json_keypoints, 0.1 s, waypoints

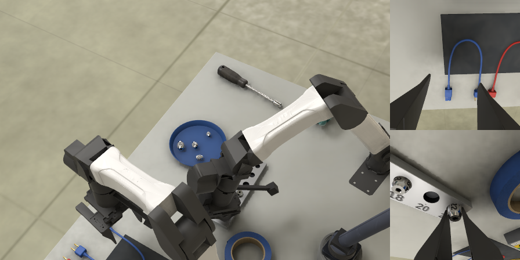R 276 88 27, 16 27 -95, -87 49 0, 21. L 398 297 119, -2 3 -100, 8 100 3, 75. Camera -162 613 1282, 43 -43 -80, -76 -65 -6
{"right": {"points": [257.3, 55.6, 141.5, 293.8, 77.6, 27.5, 258.1, 97.8, 27.3]}, "left": {"points": [400.6, 294.2, 239.2, 402.3, 344.7, 120.5, 394.6, 250.1, 118.1]}}

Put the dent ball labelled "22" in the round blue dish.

{"right": {"points": [256.7, 56.6, 147.7, 292.9, 78.1, 33.6, 259.0, 97.3, 33.1]}, "left": {"points": [400.7, 294.1, 239.2, 402.3, 344.7, 120.5, 394.6, 250.0, 118.1]}}
